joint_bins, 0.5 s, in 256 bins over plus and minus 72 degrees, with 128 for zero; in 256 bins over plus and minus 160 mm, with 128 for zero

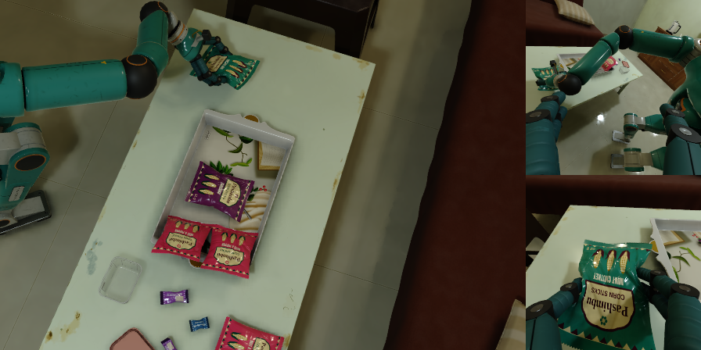R joints 109 36 -95 75 -144 87 29, 688 -171 78, 56 -52 -64, -64 -76 6, 70, tips 0 -48 146, 12 39 147, -12 40 147. L joints 74 54 -1 114 -65 88 -100, 459 93 391, -16 -86 -49, -93 -4 37, 126, tips 0 75 145, 12 -74 147, -12 -74 147. Torso joints 210. Camera 248 -1094 1704, 22 34 -91, 89 -44 6

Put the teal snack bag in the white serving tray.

128 144 127 146 126 126 128 136 128 128 128 128 128 128 128 128 128 128 128 128 128 128 128 128 255 128 128 128 128 128 128 128 128 128 128
